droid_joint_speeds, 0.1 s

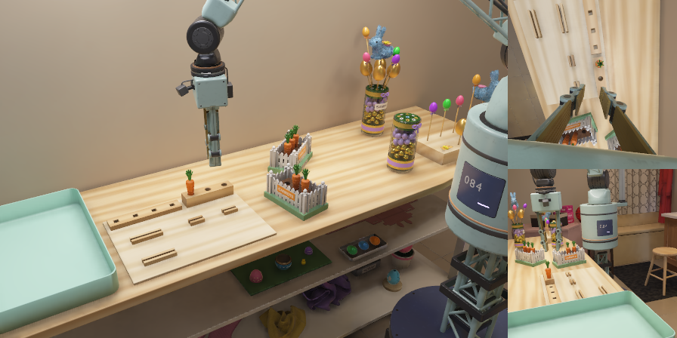R joints 35 48 98 0 35 -17, 695 -460 930, -1 0 -100, -30 -95 0, 40. Torso joints 203. Base. Camera 1193 645 1543, -43 -76 -48, -87 50 0

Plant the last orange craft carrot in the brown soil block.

[-0.02, 0.21, -0.45, 0.00, 0.24, -0.66, 0.77, 0.000, 0.000, 0.000, 0.00]
